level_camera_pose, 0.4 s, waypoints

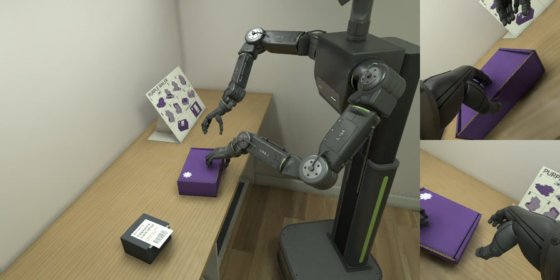R -33 691 1181, -6 94 -34, -97 2 24, 59, tips 13 3 104, 18 75 106, 3 76 105, -10 76 102, -24 78 91. L -16 755 1015, -20 98 8, 90 22 -37, 50, tips 14 -14 105, 17 -75 105, 3 -77 105, -10 -71 102, -23 -73 92. Base. Camera 1629, -4 53 85, 100 7 0
R492673545494594466403502524059t500500500i500500500m500500500r500500500l500500500 L496689504480598508590522463050t500500500i500500500m500500500r500500500l500500500 B500500500

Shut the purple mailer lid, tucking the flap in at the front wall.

R491673545494594466403502524060i500499500 L494678498480598509589522459050t499505500i500502500m500505501l500499500
